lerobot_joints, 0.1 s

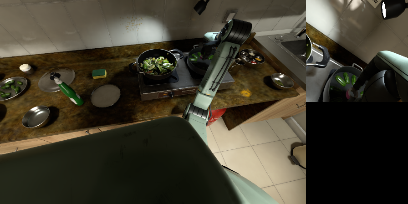R joints -50 48 103 15 -104 -15, 462 560 1101, 12 15 -98, 28 94 18, 9, tips 19 36 149, 21 75 151, 8 53 80, -13 50 71. Torso joints 560. Base. Head 76 58. Camera 46 67 1526, 13 51 -85, 97 -24 0
{"j1.pos": -49.9, "j2.pos": 47.6, "j3.pos": 102.8, "j4.pos": 14.7, "j5.pos": -104.4, "j6.pos": -15.1, "grip.pos": 8, "thumb_x.pos": 19.5, "thumb_y.pos": 35.7, "thumb_z.pos": 148.6, "index_x.pos": 20.7, "index_y.pos": 75.2, "index_z.pos": 150.5, "middle_x.pos": 8.2, "middle_y.pos": 53.0, "middle_z.pos": 79.7, "ring_x.pos": -13.5, "ring_y.pos": 50.4, "ring_z.pos": 70.8, "t1.pos": 560.2, "forward.pos": 0.0, "left.pos": 0.0, "turn_left.pos": 0.0, "pan.pos": 76.1, "tilt.pos": 58.0}

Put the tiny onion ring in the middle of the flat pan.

{"j1.pos": -49.2, "j2.pos": 51.8, "j3.pos": 91.0, "j4.pos": 14.0, "j5.pos": -100.7, "j6.pos": -16.1, "grip.pos": 0, "thumb_x.pos": 19.7, "thumb_y.pos": 40.6, "thumb_z.pos": 147.6, "index_x.pos": 21.6, "index_y.pos": 71.0, "index_z.pos": 148.8, "middle_x.pos": 8.2, "middle_y.pos": 53.1, "middle_z.pos": 79.6, "ring_x.pos": -13.5, "ring_y.pos": 50.5, "ring_z.pos": 70.7, "t1.pos": 560.2, "forward.pos": -0.1, "left.pos": 0.0, "turn_left.pos": 0.0, "pan.pos": 76.1, "tilt.pos": 57.9}
